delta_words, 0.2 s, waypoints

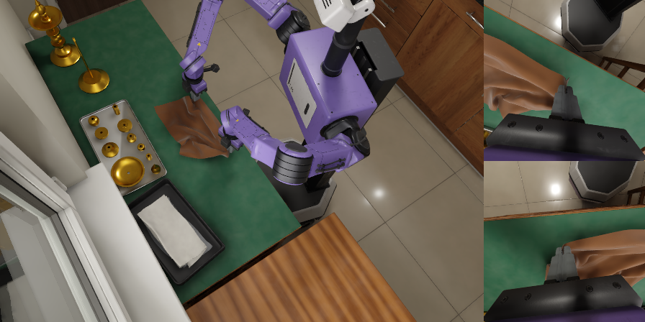R -100 1278 847, 0 100 0, 63 0 -78, 3. L 44 1274 623, 0 100 0, 76 0 -66, 3. Base. Camera 1335, 6 91 41, 100 -7 0

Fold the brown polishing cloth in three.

R left 10 up 40 near 10 cw 3 close 3 L left 10 up 30 near 10 cw 2 close 3 B500500500
